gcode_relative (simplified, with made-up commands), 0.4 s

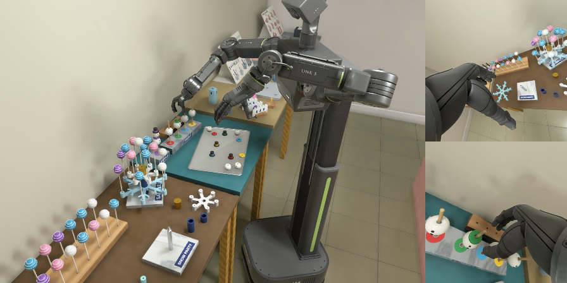R 554 -353 165, 0 0 -100, 66 -75 0, 42, tips 13 12 105, 20 66 106, 6 66 106, -8 34 56, -18 33 50. L 428 376 531, 0 0 -100, -100 0 0, 81, tips 13 10 103, 18 -89 104, 3 -90 105, -11 -90 102, -24 -88 86. Base. Camera 638 1276 1058, -13 -82 -56, -99 16 0

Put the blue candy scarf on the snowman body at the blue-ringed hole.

T1 G91 G1 X-97.2 Y-17.2 Z15.7 A0.2 B0.1 C4.9 S41.7
T2 G91 G1 X-0.7 Y-0.7 Z0.4
